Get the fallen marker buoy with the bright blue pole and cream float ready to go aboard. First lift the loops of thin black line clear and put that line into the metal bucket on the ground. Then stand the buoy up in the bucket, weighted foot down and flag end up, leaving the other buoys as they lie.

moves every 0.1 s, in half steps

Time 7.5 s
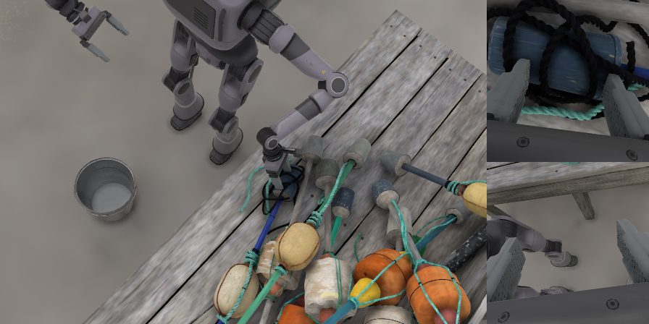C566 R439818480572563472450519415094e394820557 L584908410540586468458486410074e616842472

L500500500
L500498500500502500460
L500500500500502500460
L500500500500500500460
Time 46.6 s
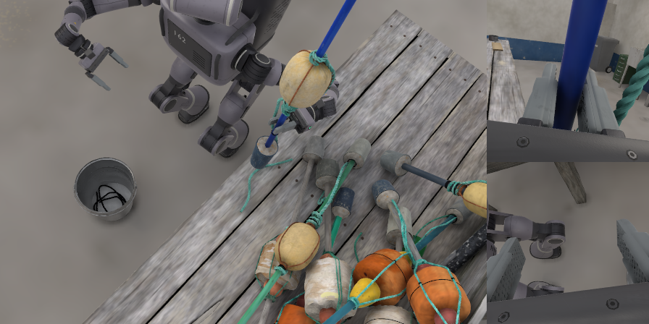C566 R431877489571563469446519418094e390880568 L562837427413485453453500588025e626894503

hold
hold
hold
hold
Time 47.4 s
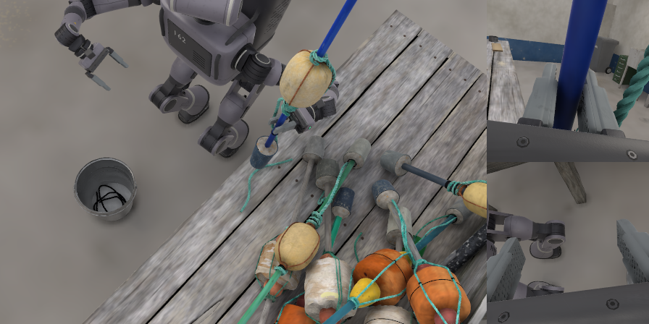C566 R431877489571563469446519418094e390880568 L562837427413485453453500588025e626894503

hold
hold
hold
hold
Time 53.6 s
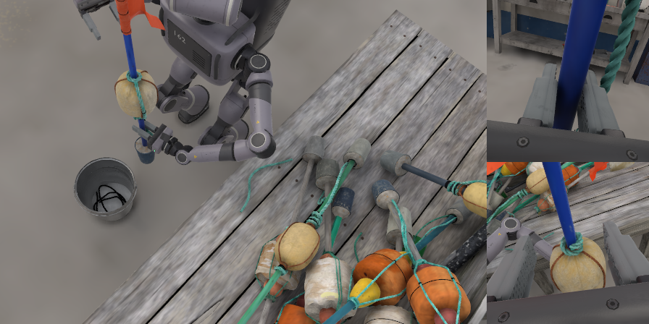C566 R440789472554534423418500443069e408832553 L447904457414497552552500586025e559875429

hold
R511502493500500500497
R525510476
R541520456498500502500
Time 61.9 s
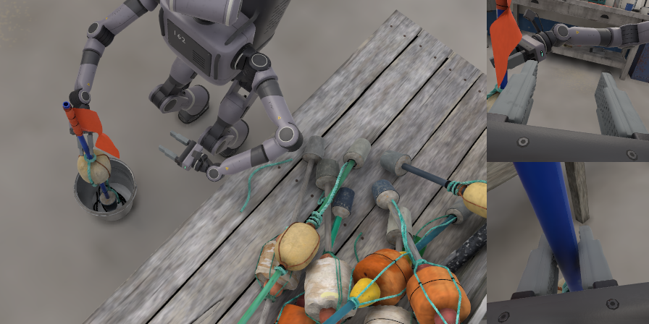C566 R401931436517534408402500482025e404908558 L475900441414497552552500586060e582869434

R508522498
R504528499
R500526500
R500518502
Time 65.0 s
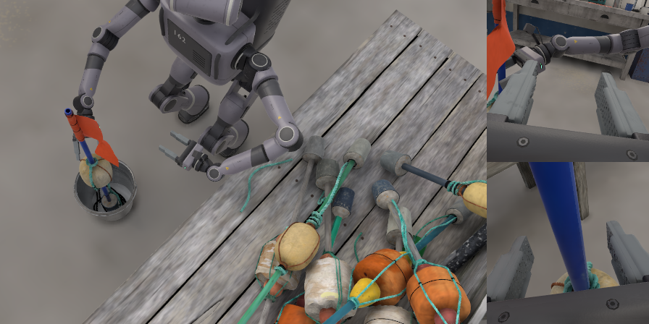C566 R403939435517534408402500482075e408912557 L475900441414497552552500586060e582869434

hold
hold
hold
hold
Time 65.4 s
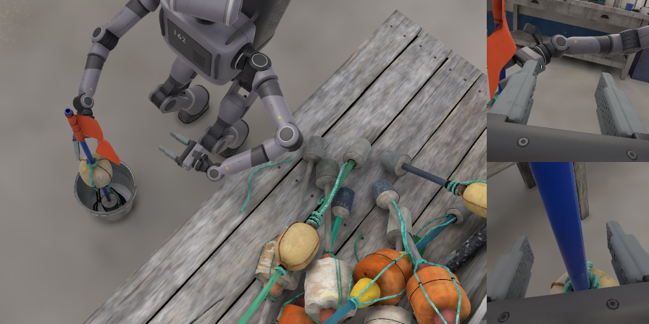C566 R403939435517534408402500482075e408912557 L475900441414497552552500586060e582869434

R497498505
R493490524
R490484547
R490480566
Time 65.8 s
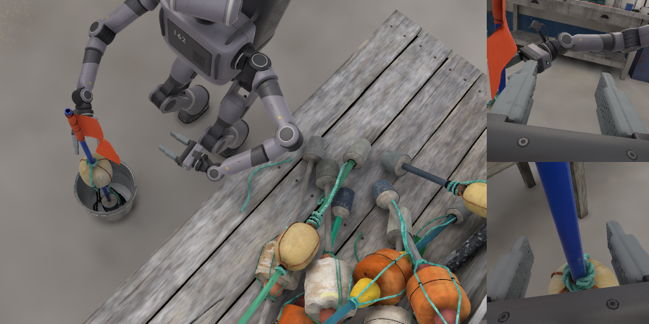C566 R401936443516534408402500483075e404911563 L475900441415497552552500586060e582869434

R489482576
R485494579
R485510579
R485520579
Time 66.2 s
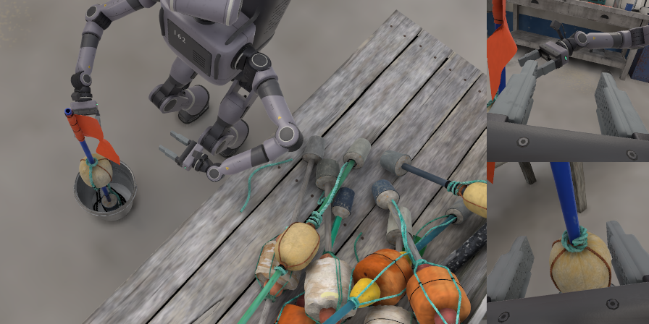C566 R398936460516534408402500483075e399910581 L475900441415497552552500586060e582869434

R483526578
R482528576
R484528575
R485530577
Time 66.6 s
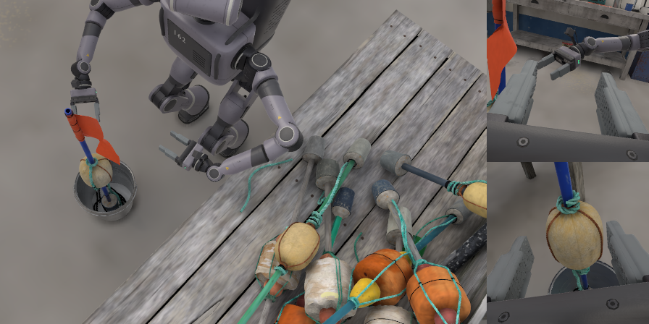C566 R394942475516534407402500483075e401913597 L475900441415497552552500586060e582869434

R484530575
R486524565
R489520550
R495510524
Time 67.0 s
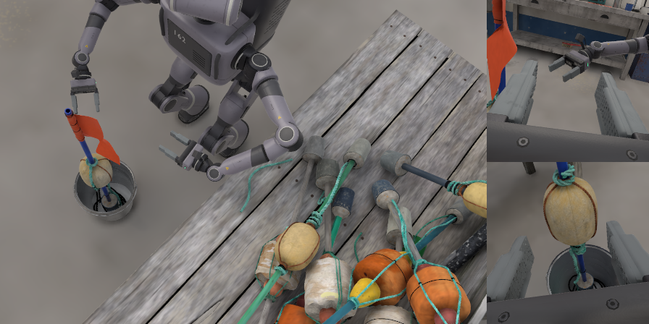C566 R391948491516534407402500483075e405914608 L475900441415497552552500586060e582869434

hold
R500500500
hold
hold
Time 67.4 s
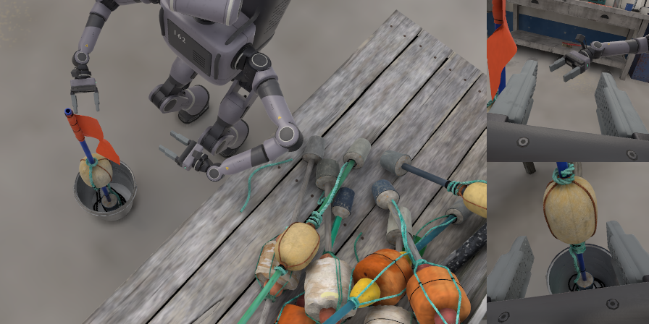C566 R391948491517534407402500482075e405914609 L475900441415497552552500586060e582869434

hold
hold
hold
hold
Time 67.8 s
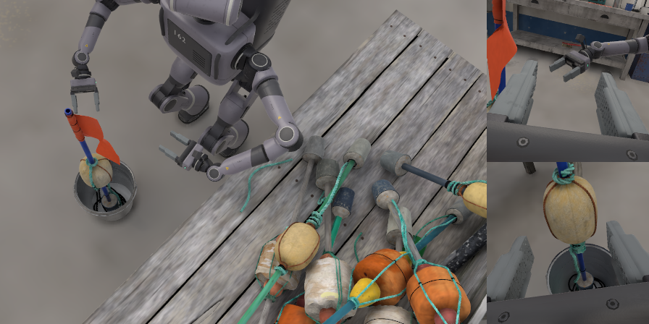C566 R391948491517534407402500482075e405914609 L475900441415497552552500586060e582869434

done
